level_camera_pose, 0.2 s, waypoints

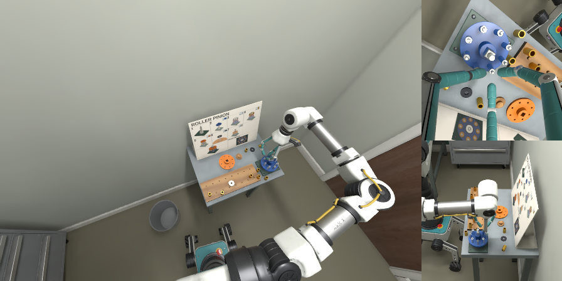R 315 814 391, -14 98 -13, -89 -19 -42, 21, tips 0 -16 199, 15 9 200, -14 8 200. Base. Camera 1724, 0 86 52, 100 0 0
R579703348486598487411481458021t500500500i500500500m500500500 B500500500

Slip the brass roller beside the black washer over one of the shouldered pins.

R580704352478596483406474478021
